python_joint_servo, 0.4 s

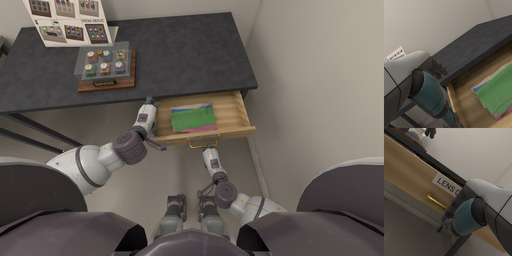R joints -17 37 -47 119 -68 -45 86, 304 -73 732, 50 8 -86, 85 15 51, 0, tips 21 53 152, 30 65 155, 6 61 152. L joints 5 53 -47 137 -25 -66 74, 425 169 885, 38 -2 -93, -93 1 -38, 119, tips 21 13 152, 30 -130 154, 5 -130 154. Torso joints 565. Base. Head 0 66. Camera 91 0 1522, 41 0 -91, 0 -100 0
right.servo_j([-0.296, 0.641, -0.824, 2.083, -1.184, -0.782, 1.509])
right.gripper.move(0.000)
right.move_thumb(0.021, 0.053, 0.152)
right.move_index(0.030, 0.065, 0.155)
right.move_middle(0.006, 0.061, 0.152)
left.servo_j([0.079, 0.928, -0.820, 2.399, -0.431, -1.154, 1.290])
left.gripper.move(0.119)
left.move_thumb(0.021, 0.013, 0.152)
left.move_index(0.030, -0.130, 0.154)
left.move_middle(0.005, -0.130, 0.154)
torso.move(0.565)
base.move(0.000, 0.000, 0.000)
head.move(0.000, 1.150)

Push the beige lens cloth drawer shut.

right.servo_j([-0.212, 0.621, -0.828, 2.055, -1.083, -0.773, 1.448])
right.move_thumb(0.024, 0.069, 0.146)
right.move_index(0.029, 0.053, 0.150)
right.move_middle(0.006, 0.060, 0.152)
left.servo_j([0.077, 0.927, -0.821, 2.396, -0.430, -1.153, 1.291])
left.move_middle(0.005, -0.129, 0.154)
torso.move(0.566)
head.move(-0.003, 1.151)
